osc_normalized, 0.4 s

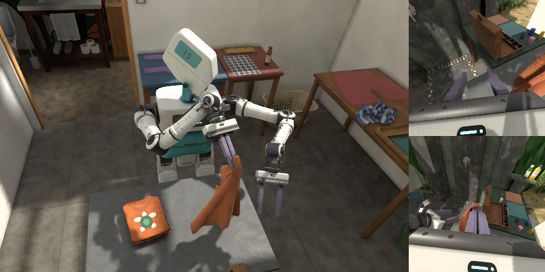R 590 56 1300, 86 15 -49, 17 -98 0, 3. L 686 207 1075, 72 -26 -64, -34 -94 0, 60. Base. Camera 1205 -251 2069, -70 21 -68, 24 97 6

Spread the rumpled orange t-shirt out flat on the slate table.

[0.000, 0.000, 0.000, 0.000, 0.000, 0.000, 0.92, -0.124, 0.075, 0.026, 0.000, 0.000, 0.000, 0.06, 0.000, 0.000, 0.000]
